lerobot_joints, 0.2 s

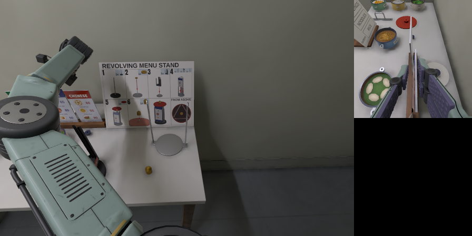R joints -51 109 104 53 117 88 -88, 838 463 197, 4 76 -65, 100 -5 0, 17. Torso joints 615. Base. Camera 239 -8 551, 74 -7 -67, -9 -100 0
{"j1.pos": -51.1, "j2.pos": 108.5, "j3.pos": 103.6, "j4.pos": 53.4, "j5.pos": 116.5, "j6.pos": 88.3, "j7.pos": -87.7, "grip.pos": 14, "t1.pos": 614.6, "forward.pos": 0.0, "left.pos": 0.0, "turn_left.pos": 0.0}

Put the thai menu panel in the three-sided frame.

{"j1.pos": -51.3, "j2.pos": 108.6, "j3.pos": 103.5, "j4.pos": 53.7, "j5.pos": 116.5, "j6.pos": 88.1, "j7.pos": -87.7, "grip.pos": 0, "t1.pos": 614.6, "forward.pos": 0.0, "left.pos": 0.1, "turn_left.pos": 0.0}
